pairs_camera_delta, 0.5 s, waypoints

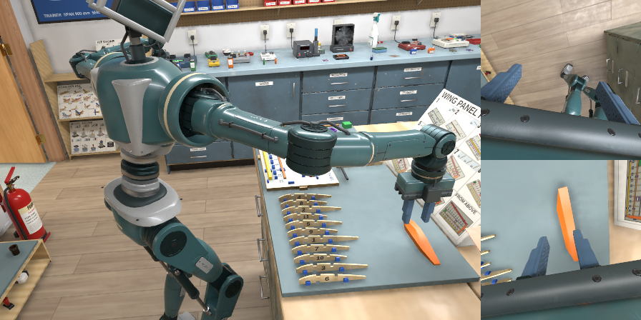R 429 140 824, 6 87 50, 100 -7 0, 37. L -337 -313 1495, 6 87 50, 91 16 -38, 110. Base. Camera 637, -6 -87 -49

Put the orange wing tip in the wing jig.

R: position x=+15 y=+36 z=-16 rotation rx=-0.2 ry=+0.0 rz=-0.1 | L: position x=+0 y=+0 z=+0 | base forward=+0 left=+0 turn_left=+0.0
